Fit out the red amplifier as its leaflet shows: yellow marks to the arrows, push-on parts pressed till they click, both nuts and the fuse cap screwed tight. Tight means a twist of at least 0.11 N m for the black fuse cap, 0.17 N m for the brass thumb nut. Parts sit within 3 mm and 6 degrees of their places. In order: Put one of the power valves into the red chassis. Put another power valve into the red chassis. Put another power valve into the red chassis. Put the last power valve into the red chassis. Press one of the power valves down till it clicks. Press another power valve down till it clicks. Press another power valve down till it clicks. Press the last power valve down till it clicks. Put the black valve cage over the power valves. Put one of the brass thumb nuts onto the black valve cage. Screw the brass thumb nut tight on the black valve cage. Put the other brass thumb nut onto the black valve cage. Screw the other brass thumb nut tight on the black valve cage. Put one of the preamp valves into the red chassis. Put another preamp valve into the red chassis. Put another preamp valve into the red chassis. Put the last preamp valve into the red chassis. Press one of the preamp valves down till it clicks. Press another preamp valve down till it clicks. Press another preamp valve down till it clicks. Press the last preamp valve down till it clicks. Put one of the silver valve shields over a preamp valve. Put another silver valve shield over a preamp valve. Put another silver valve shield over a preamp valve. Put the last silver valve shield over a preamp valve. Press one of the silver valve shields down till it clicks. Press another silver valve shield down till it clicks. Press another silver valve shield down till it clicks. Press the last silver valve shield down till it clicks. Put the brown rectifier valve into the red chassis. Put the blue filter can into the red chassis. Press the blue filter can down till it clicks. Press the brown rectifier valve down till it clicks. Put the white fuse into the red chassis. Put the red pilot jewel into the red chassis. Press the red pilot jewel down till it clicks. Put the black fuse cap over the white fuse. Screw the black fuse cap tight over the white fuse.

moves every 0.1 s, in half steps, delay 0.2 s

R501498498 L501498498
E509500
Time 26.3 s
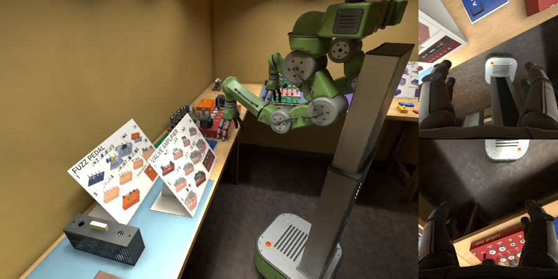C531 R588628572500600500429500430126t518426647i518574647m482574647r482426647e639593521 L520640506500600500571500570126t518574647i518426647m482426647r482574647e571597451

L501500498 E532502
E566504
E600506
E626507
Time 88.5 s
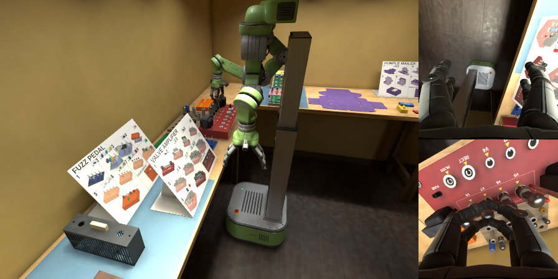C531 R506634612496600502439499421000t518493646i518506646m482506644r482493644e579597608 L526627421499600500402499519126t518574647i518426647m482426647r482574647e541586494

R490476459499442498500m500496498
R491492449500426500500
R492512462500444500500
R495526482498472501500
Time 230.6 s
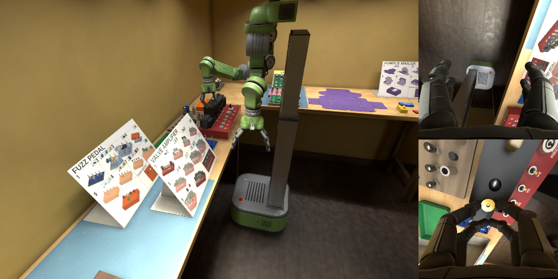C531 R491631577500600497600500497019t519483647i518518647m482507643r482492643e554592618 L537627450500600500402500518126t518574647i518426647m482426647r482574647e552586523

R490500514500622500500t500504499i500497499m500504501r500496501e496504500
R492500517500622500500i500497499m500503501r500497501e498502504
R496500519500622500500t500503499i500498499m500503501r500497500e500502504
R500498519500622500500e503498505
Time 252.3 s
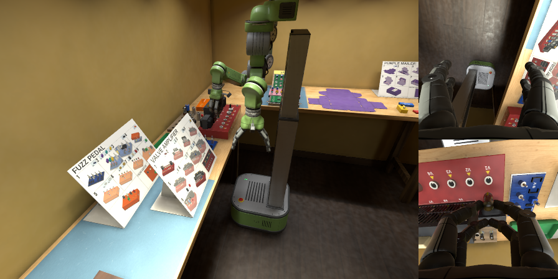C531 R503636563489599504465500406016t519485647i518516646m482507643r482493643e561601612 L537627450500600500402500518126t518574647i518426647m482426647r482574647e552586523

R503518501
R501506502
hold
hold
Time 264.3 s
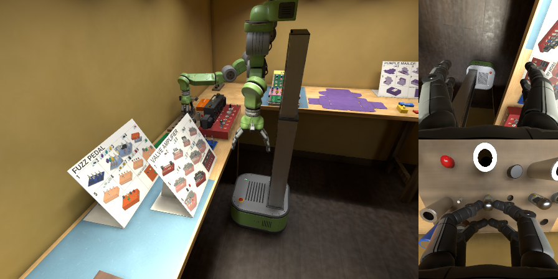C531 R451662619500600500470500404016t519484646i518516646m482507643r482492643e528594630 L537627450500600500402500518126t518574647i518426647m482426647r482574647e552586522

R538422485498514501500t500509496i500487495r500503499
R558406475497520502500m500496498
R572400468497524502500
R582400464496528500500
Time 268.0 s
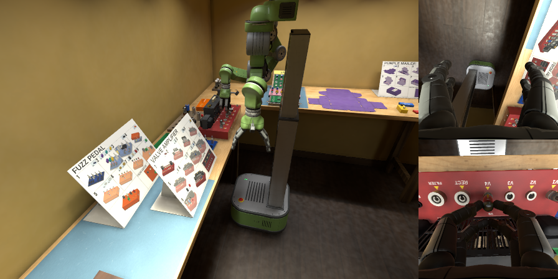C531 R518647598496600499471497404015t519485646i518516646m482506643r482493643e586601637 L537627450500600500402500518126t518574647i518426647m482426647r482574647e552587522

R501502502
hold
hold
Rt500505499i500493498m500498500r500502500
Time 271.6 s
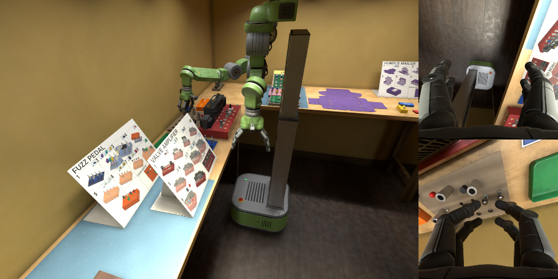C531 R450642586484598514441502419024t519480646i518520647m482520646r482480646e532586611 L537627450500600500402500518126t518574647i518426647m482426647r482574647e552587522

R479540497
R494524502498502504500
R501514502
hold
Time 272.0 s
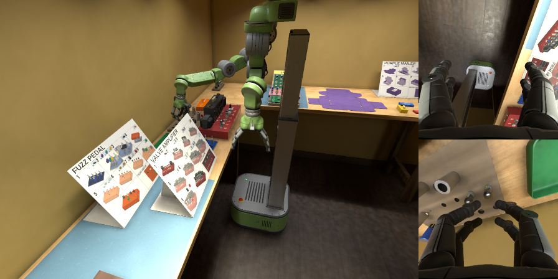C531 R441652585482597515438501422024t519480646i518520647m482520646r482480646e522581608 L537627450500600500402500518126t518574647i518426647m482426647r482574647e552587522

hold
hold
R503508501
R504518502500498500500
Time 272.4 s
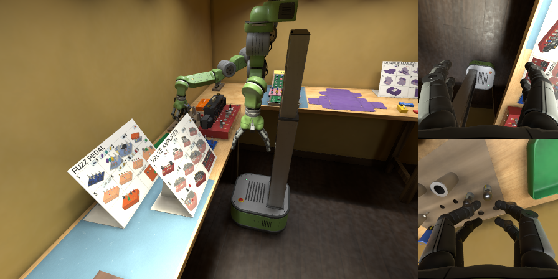C531 R441654585481597515438500422024t519480646i518520647m482520646r482480646e522581608 L537627450500600500402500518126t518574647i518426647m482426647r482574647e552587522

R504524502
R504524502
R504522500
R506520501e492488495
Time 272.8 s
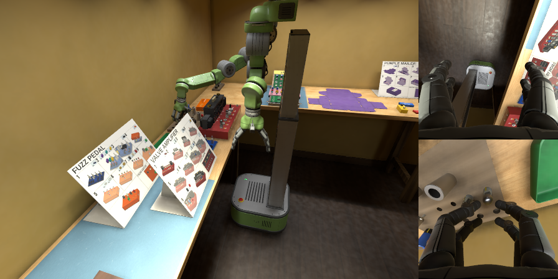C531 R441658585481597515438500421024t519480646i518520647m482520646r482480646e522581607 L537627450500600500402500518126t518574647i518426647m482426647r482574647e552587522

R503510501e495488496
hold
hold
hold
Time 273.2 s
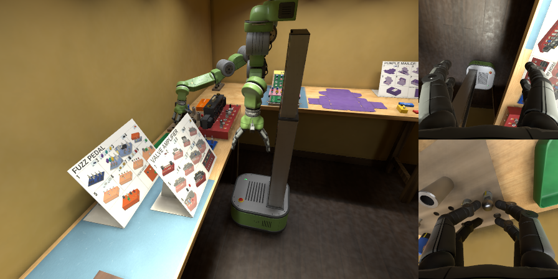C531 R441661585481597515438500421024t519480646i518520647m482520646r482480646e521579607 L537627450500600500402500519126t518574647i518426647m482426647r482574647e552586522

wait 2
Rt500505500i500495500m500496500r500504500
hold
Ri500495500m500496500
Rt499500500i500498499m500499500r500500501
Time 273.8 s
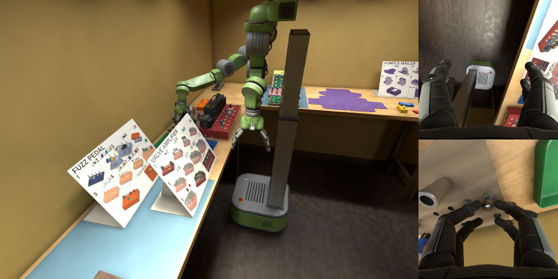C531 R441661585481597515438500421020t519482646i518518647m482519646r482481646e521580607 L537627450500600500402500518126t518574647i518426647m482426647r482574647e552587522

Rt499504498i500493497m500496498r500504498
Rt500507497i500488496m500491497r500509497
Rt500510496i500487495m500489496r500512495
hold
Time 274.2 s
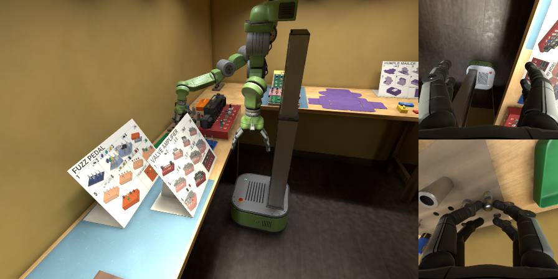C531 R441661585481597515438500421017t518483646i518516646m482515645r482485646e521580607 L537627450500600500402500518126t518574647i518426647m482426647r482574647e552587522

R504490502t500510497i500487495m500494498r500506498
R506474501m500497499r500503499
R517454504502494499500
R537432505503488498500
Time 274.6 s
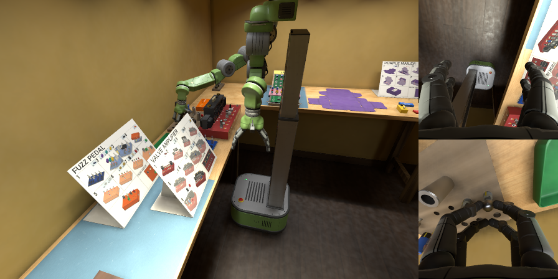C531 R441661585481597515438500421015t518484646i518516646m482507643r482493642e521580607 L537627450500600500402500518126t518574647i518426647m482426647r482574647e552587522

R560416509505480497500
R578404510507470493500
R590400511510464489500
R593400512511460488500
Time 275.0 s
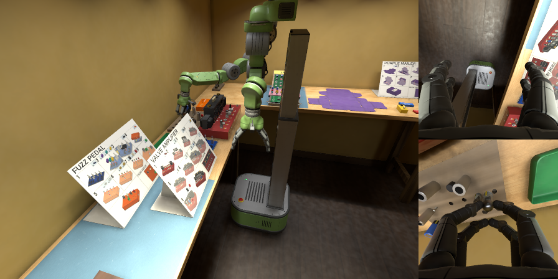C531 R449646586481597515447502415015t518484647i518516646m482507643r482493643e530586610 L537627450500600500402500518126t518574647i518426647m482426647r482574647e552586522

R596406509512458485500
R600414507512456482500
R609432503508462483500
R621456500505476485500
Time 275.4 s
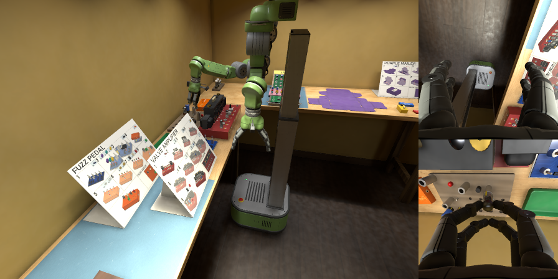C531 R466628588483597516471511405015t518484647i518516646m482507643r482493643e543585614 L537627450500600500402500518126t518574647i518426647m482426647r482574647e552587522

R627486497501492490500
R627514494498504497500
R620546494495520503500
R605574497493536512500
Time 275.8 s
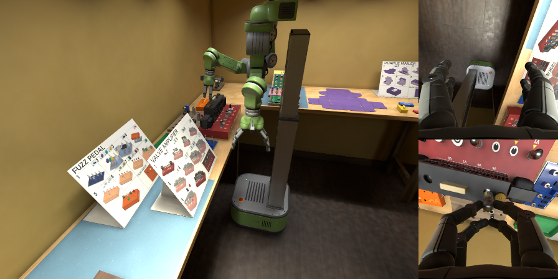C531 R493618587487598516490514402015t518484647i518516646m482507643r482493643e559582619 L537627450500600500402500518126t518574647i518426647m482426647r482574647e552586522

R581590500492550517500
R553592504490562518500
R528578506490560514500e528552522
R510558505493544507500
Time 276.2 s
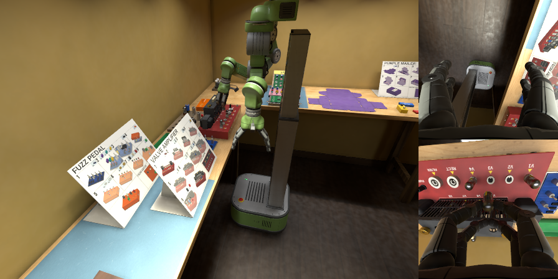C531 R511631587482597514467508406015t518484647i518516646m482507643r482493643e575596627 L537627450500600500402500518126t518574647i518426647m482426647r482574647e552587522

R503536505495526503500
R502518503t500510496i499487495
Ri499487495
Ri499487495
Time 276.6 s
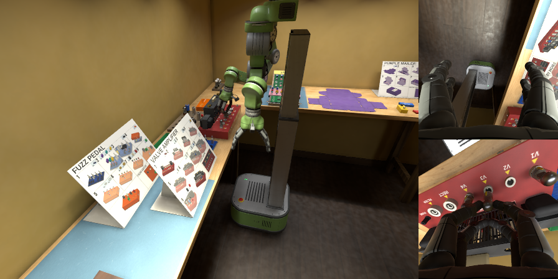C531 R515644587481597515437500422015t518484647i518516646m482507643r482493643e579604630 L537627450500600500402500518126t518574647i518426647m482426647r482574647e552587522

R501500502i499487495
Ri499487495
Ri498487495
Ri498487495
Ri498487495
R503500501499498498500i498487495
R502500499498496497500i498487495
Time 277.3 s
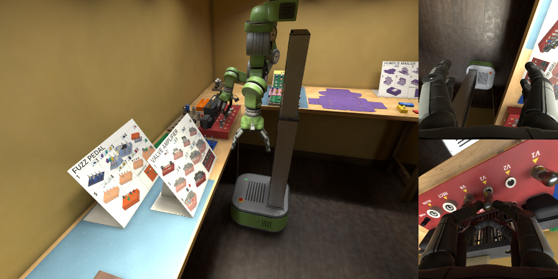C531 R515645587481597515437500422015t518484646i518516646m482507643r482493643e579605630 L537627450500600500402500518126t518574647i518426647m482426647r482574647e552587522

R502504499501496497500i498487496
R500508500i498487496
R501512502500498500500i498487495
R501512502i498487495
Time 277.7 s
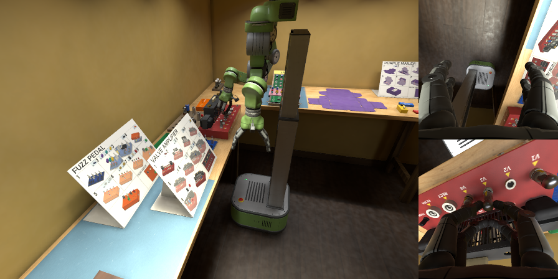C531 R515645587482597515439500421015t518485646i518516646m482507643r482493643e579605630 L537627450500600500402500518126t518574647i518426647m482426647r482574647e552587522

R501510502i498487495
Ri498487495
Ri498487495
Ri498487495
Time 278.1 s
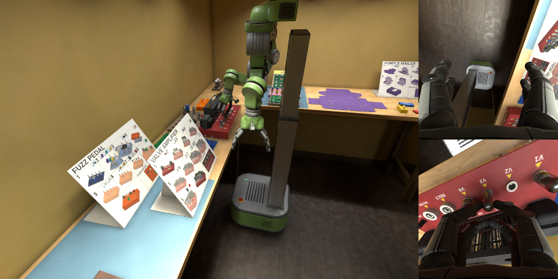C531 R515648587482597515439501420015t518485646i518516647m482507643r482493643e579606630 L537627450500600500402500518126t518574647i518426647m482426647r482574647e552587522

Ri498487495
Rt500505499i499493498m500499500r500501500
Rt500501500i500499500m500499500r500501500
Rt500499500i500501500m500501500r500499500
Rt500499500i500502500m500502500r500498500
Rt500498500i500502500m500503500r500497500
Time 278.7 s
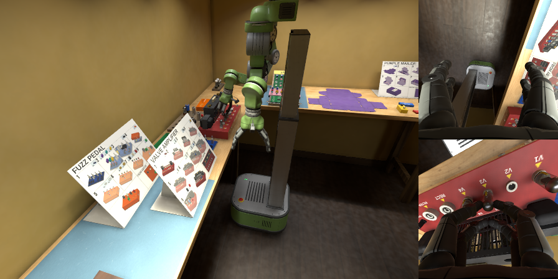C531 R515648587482597514439500420017t518484647i518516647m482507643r482493643e579606630 L537627450500600500402500518126t518574647i518426647m482426647r482574647e552587522

Rt500497500i500503500m500503500r500497500
Rt500497499m500503500r500497500
Rm500506501r500494501
Rt500499500m500507503r500492503
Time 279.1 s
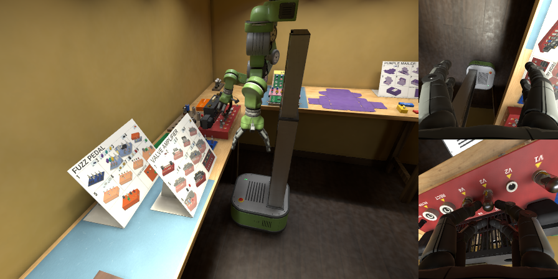C531 R515648587482597514439500420023t518481647i518519647m482510643r482490643e579606630 L537627450500600500402500518126t518574647i518426647m482426647r482574647e552587522

Rm500507503r500492503
Rm500506502
Rr500497501
Rr500498501
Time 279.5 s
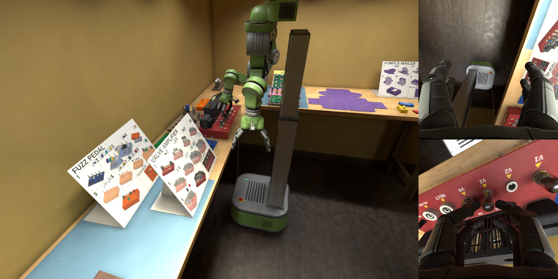C531 R515648587482597514439500420025t518479647i518521647m482516646r482483645e579606630 L537627450500600500402500518126t518574647i518426647m482426647r482574647e552587522

hold
hold
R502484503
R501466502500498500500
R500448500500486500500
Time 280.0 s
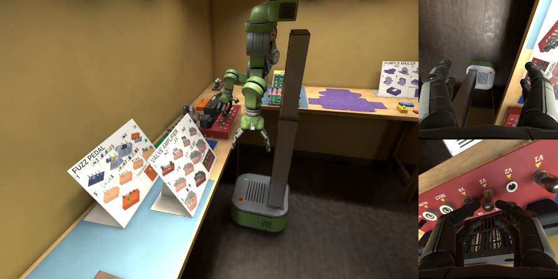C531 R515648587482597515439501420025t518479647i518521647m482520646r482480647e579606630 L537627450500600500402500518126t518574647i518426647m482426647r482574647e552587522

R496436498499470498500
R482428497497460499500
R463430498493458500500
R433440503487476499500
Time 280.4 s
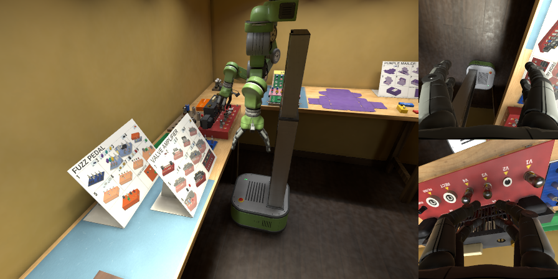C531 R514638586480597512448500414025t518479647i518521647m482520646r482480647e579602630 L537627450500600500402500518126t518574647i518426647m482426647r482574647e552587522

R404456507485496495500
R385474510486504493500
R378492510487498491500
R380518513496480493500
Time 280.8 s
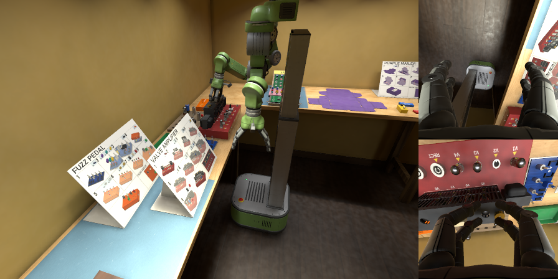C531 R501626586481598501464494407025t518479647i518521647m482520646r482480647e570596626 L537627450500600500402500518126t518574647i518426647m482426647r482574647e552587522

R384538515503458498500
R391556515507442500500
R397564514508432502500
R402570513508428505500
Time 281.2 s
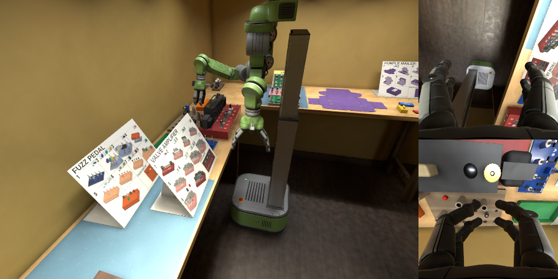C531 R476628588488599495478493403025t518479647i518521647m482520646r482480647e550592621 L537627450500600500402500518126t518574647i518426647m482426647r482574647e552587522

R406572513505430504500
R421568510503440505500
R437560509502452506500
R463548505500468504500
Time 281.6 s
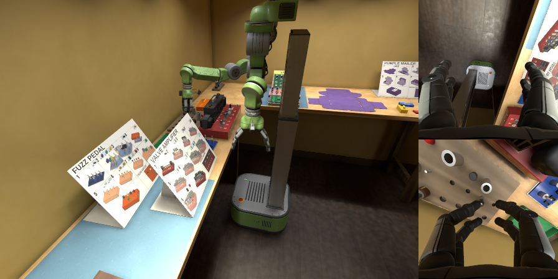C531 R454643591490599495527498404025t518479647i518521647m482520646r482480647e533588619 L537627450500600500402500518126t518574647i518426647m482426647r482574647e552587522

R482536502499484503500
R497522499499494503500
R503510501
hold
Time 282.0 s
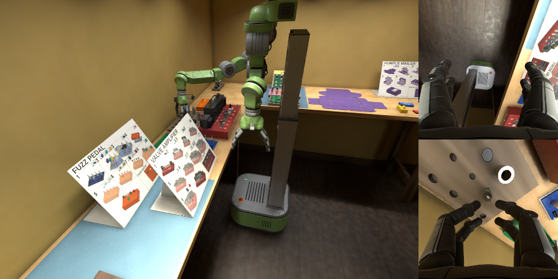C531 R444654592491599493550499413025t518479647i518521647m482520646r482480647e524585618 L537627450500600500402500518126t518574647i518426647m482426647r482574647e552587522

R503500501
hold
hold
hold
hold
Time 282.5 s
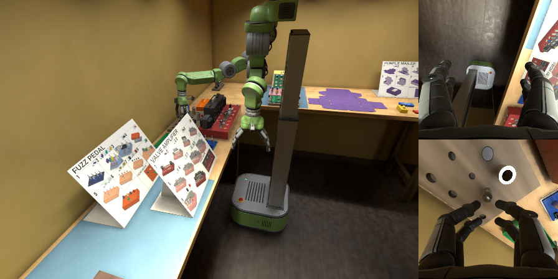C531 R444654592490599493550499414025t518479647i518521647m482520646r482480647e524585618 L537627450500600500402500518126t518574647i518426647m482426647r482574647e552587522

hold
hold
R506498501
Re499494498
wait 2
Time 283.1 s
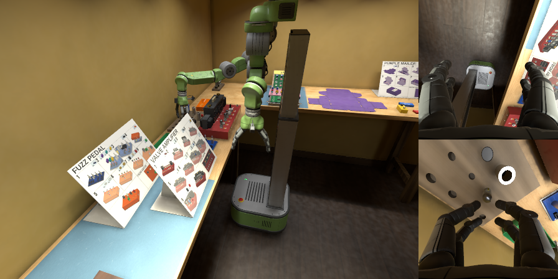C531 R444654592490599493550499414025t518479647i518521647m482520646r482480647e525585618 L537627450500600500402500518126t518574647i518426647m482426647r482574647e552587522

hold
R501506502501498502500
R499516503
R499522503
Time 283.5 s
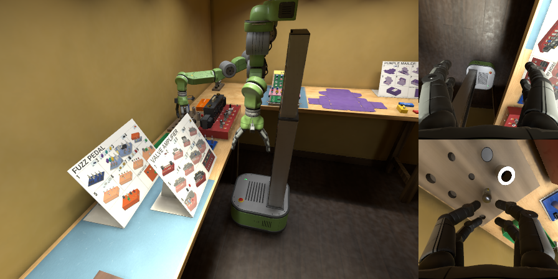C531 R444654592490599493550499414025t518479647i518521647m482520646r482480647e525584618 L537627450500600500402500518126t518574647i518426647m482426647r482574647e552586522

R501522502
R504522502
R504518502
R504510502
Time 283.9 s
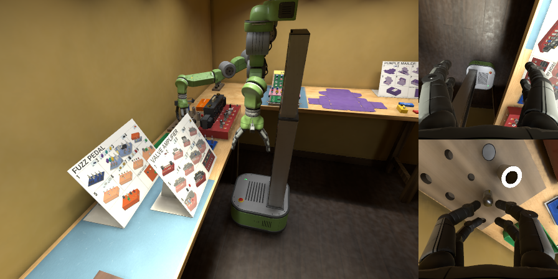C531 R444659592489599494551500414025t518479647i518521647m482520646r482480647e524585618 L537627450500600500402500518126t518574647i518426647m482426647r482574647e552586522

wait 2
R503498501
Rt500503500i500496500m500498501r500503500
Rt500505500i500494500m500496501r500505500
Rt500505500i500494499m500495500r500506500
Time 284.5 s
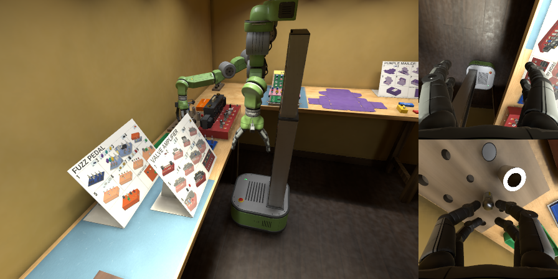C531 R444662592489599494551500414025t518479647i518521647m482520646r482480647e524585618 L537627450500600500402500518126t518574647i518426647m482426647r482574647e552586522

Rt500502499m500497499r500503499
Rt500505498i500492497m500493497r500506497
Rt500508497i500487495m500489496r500510496
R503496501t500510496i500486494m500489495r500511495
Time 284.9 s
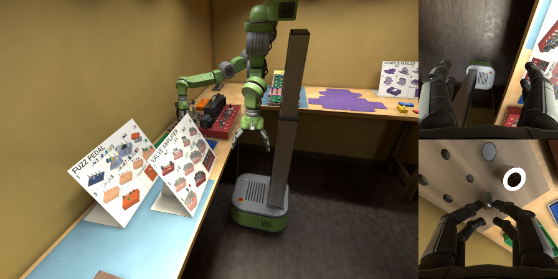C531 R444662592489599494551500414018t518483647i518517647m482516647r482485647e524585618 L537627450500600500402500518126t518574647i518426647m482426647r482574647e552586522

R503482501500502500500i500486495m500492497r500509497
R506466498500506500500t500510496m500495498
R519448488498520501500m500496499
R533434477496538500500
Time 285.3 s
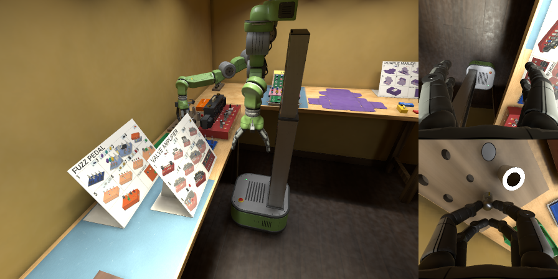C531 R444660592489599494551500414015t518484646i518515646m482507643r482494643e524585618 L537627450500600500402500518126t518574647i518426647m482426647r482574647e552586522

R553422468494556499500
R572416461495566496500
R587416458498568494500
R594420461500566493500
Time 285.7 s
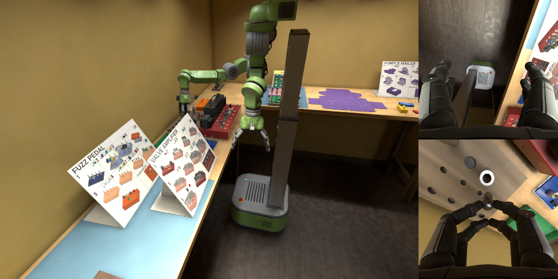C531 R448650589488599494533498406015t518484646i518515647m482507643r482494643e531588617 L537627450500600500402500518126t518574647i518426647m482426647r482574647e552586522

R598428463502564492500
R603438465503560493500
R612454466507554496500
R619472471506544498500
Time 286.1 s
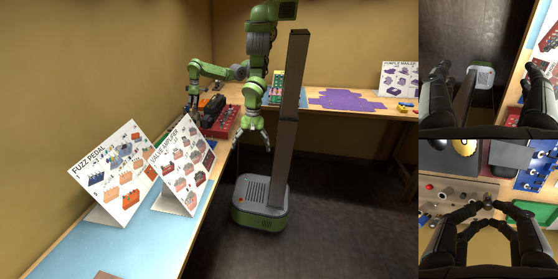C531 R469631579489599499480497402015t518484646i518515647m482507643r482494643e542589614 L537627450500600500402500518126t518574647i518426647m482426647r482574647e552586522

R624496478506530501500
R618518484504516502500
R599540491503490501500
R573558498500462500500
